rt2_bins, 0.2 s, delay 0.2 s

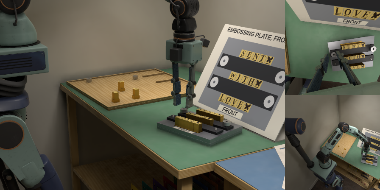R 454 -298 73, -1 0 -100, 39 -92 0, 33. Base. Camera -292 -1476 498, 44 85 -28, 89 -46 -2

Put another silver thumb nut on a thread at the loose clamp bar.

0 136 170 130 129 128 202 195 128 128 128
